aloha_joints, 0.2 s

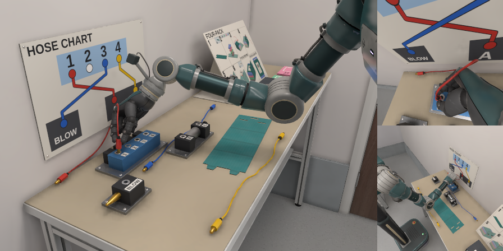R joints 26 12 -8 81 40 -69 46, 632 -75 88, -3 77 -63, 89 -27 -37, 0, tips 5 35 123, 17 55 125, 7 45 63, -10 43 56, -22 42 50. Torso joints 819. Base. Camera 231 612 488, 26 -87 -43, -96 -29 0
[0.452, 0.212, -0.147, 1.409, 0.702, -1.212, 0.801, 0.00, 0.005, 0.035, 0.123, 0.017, 0.055, 0.125, 0.007, 0.045, 0.063, -0.010, 0.043, 0.056, -0.022, 0.042, 0.050, 0.819, 0.000, 0.000, 0.000]

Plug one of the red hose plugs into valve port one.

[0.487, 0.209, -0.142, 1.362, 0.726, -1.269, 0.822, 0.00, 0.011, 0.050, 0.119, 0.019, 0.040, 0.120, 0.007, 0.045, 0.063, -0.010, 0.043, 0.056, -0.021, 0.041, 0.051, 0.819, 0.000, 0.000, 0.000]
